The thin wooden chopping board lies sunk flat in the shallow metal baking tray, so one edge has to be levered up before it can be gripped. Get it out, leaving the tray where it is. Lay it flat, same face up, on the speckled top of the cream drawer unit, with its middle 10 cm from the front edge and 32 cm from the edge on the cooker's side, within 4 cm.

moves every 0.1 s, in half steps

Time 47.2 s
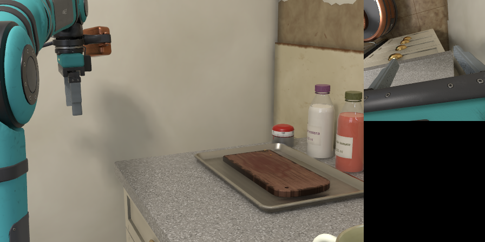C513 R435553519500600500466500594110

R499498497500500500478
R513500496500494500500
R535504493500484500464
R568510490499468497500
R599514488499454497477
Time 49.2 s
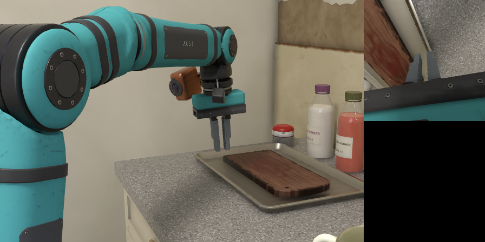C513 R522578511507600502403508477012

R556556492499466497500
R530538495501482498500
R513522497
R504508497
hold
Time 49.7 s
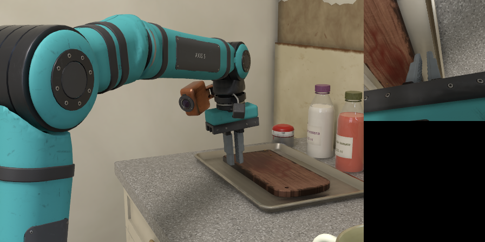C513 R528585510508600503406508466012

hold
hold
hold
hold
R497494496
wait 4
R499498497
R499502497
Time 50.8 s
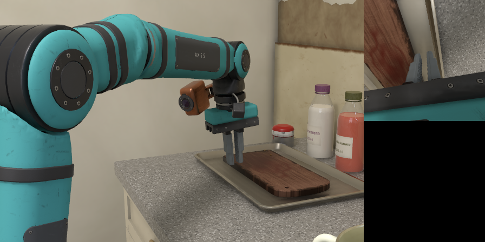C513 R528585510508600503406508466012

R501508498
R501510498
R501512498
R501512498
R501514498
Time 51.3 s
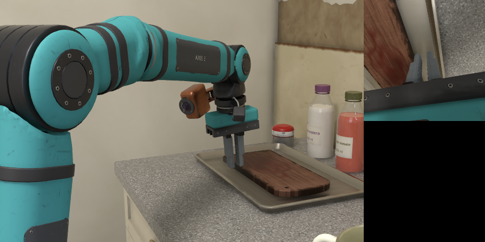C513 R528587510508600503406508466012

R503514499
R503514499
R503512499
R502512496
R500512496
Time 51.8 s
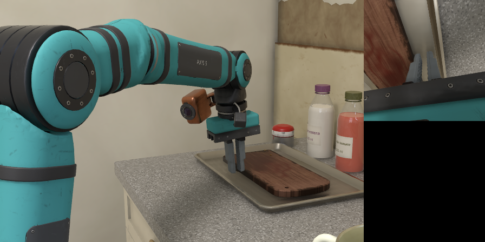C513 R529590510508600503406509466012

R499514497
R499514497
R498512499
R499510497
R499508497
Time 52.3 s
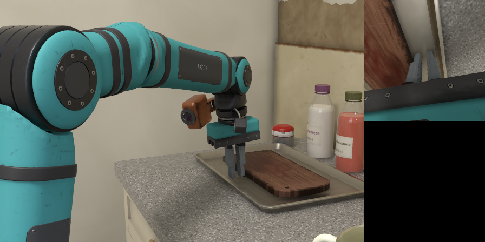C513 R529593510508600503406508466012

R499508497
R499508497
R499508497
R499508497
R499496497
hold
